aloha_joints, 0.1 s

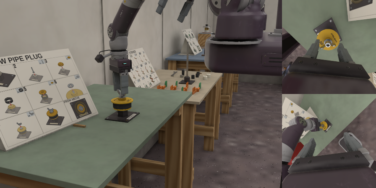R joints -4 -19 7 143 0 23 -136, 333 -169 397, 43 3 -90, -57 -76 -30, 94. L joints -31 68 6 62 1 45 -101, 507 -79 114, -2 0 -100, 76 -65 -1, 61. Torso joints 866. Base. Camera -20 970 395, 37 -89 -25, -92 -38 -1
[-0.534, 1.188, 0.104, 1.082, 0.021, 0.782, -1.755, 0.64, -0.076, -0.330, 0.123, 2.500, -0.001, 0.400, -2.372, 1.00, 0.866, 0.000, 0.000, 0.000]

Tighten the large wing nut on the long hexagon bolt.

[-0.534, 1.189, 0.107, 1.075, 0.025, 0.790, -1.278, 0.64, -0.076, -0.331, 0.122, 2.501, -0.002, 0.400, -2.372, 1.00, 0.866, 0.000, 0.000, 0.000]
